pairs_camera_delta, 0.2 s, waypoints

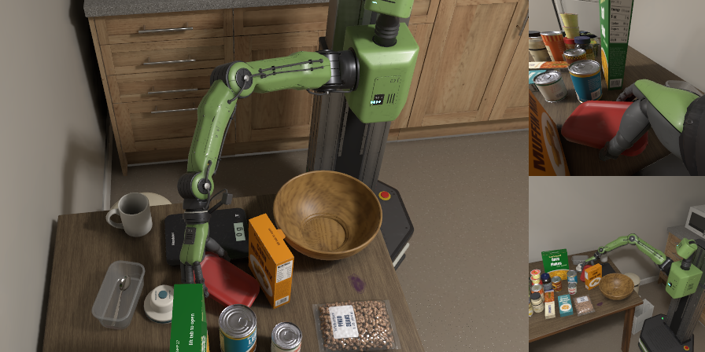R -120 240 1410, 41 77 49, -46 64 -62, 94, tips 15 -10 123, 21 99 125, 4 99 125, -12 94 121. Camera 1255, 2 -69 -72

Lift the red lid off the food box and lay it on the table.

position x=-1 y=+9 z=+10 rotation rx=-0.1 ry=+0.0 rz=+0.0 grip=-15 thumb thumb_x=-1 thumb_y=+11 thumb_z=+2 index index_x=+0 index_y=-10 index_z=+1 middle middle_x=+0 middle_y=-4 middle_z=+0 ring ring_x=+0 ring_y=-3 ring_z=+0
